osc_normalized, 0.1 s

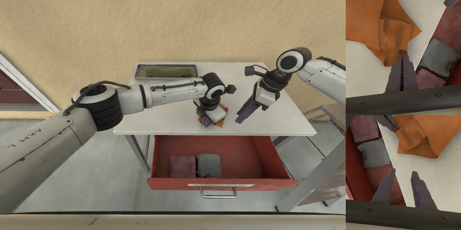R 487 -285 880, 0 17 -98, 89 -45 -8, 36. L 493 -154 819, 14 -16 -98, -85 -52 -4, 3. Base. Head 0 52. Camera 145 0 1328, 62 0 -79, 0 -100 0

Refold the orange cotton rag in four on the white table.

[0.007, 0.033, -0.013, -0.023, 0.001, 0.014, 0.48, 0.000, 0.025, 0.035, -0.009, 0.031, -0.037, 0.91, 0.000, 0.000, 0.000, 0.000, 0.000]
